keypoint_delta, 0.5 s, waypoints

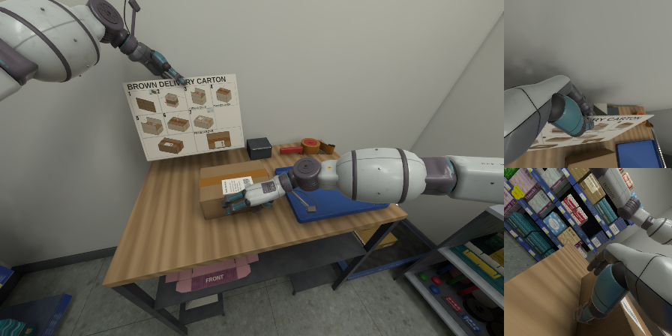R -34 475 372, -52 84 16, -82 -45 -35, 92, tips 21 2 153, 30 114 155, 6 114 154. L -272 140 723, 80 59 -13, 23 -50 -84, 0, tips 20 -47 153, 32 -62 154, 7 -67 154. Base. Camera 537, 0 62 79, 100 0 0

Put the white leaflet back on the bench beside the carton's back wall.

R490500528497498499504502502i500500500m500500500 L500499500500500499500500499t507473489i497516492m500510496 B500500500
